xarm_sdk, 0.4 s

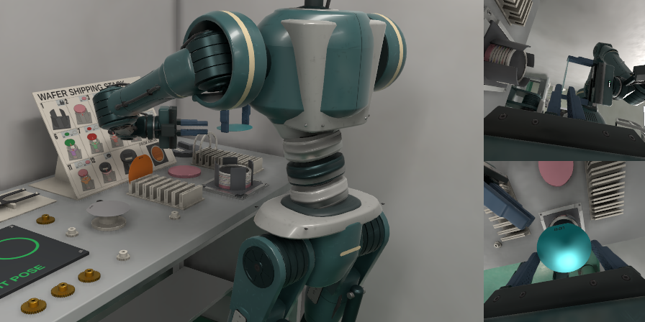R 391 -103 185, 0 -1 -100, 35 -94 1, 99. L 441 -31 174, -57 -82 1, 1 1 100, 12. Base. Camera -782 848 533, 74 -61 -29, -63 -77 4
right.set_servo_cartesian([390.8, -102.8, 185.0, 179.4, 0.4, 20.2])
right.set_gripper_position(765)
left.set_servo_cartesian([441.2, -30.7, 173.6, 89.3, 0.4, -35.0])
left.set_gripper_position(93)
base.move(0.0, 0.0, 0.0)

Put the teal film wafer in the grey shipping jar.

right.set_servo_cartesian([389.0, -102.9, 123.3, 179.4, -2.1, 20.4])
right.set_gripper_position(743)
left.set_servo_cartesian([460.7, -2.8, 173.8, 89.2, 0.3, -35.1])
base.move(-0.1, 0.0, 0.0)
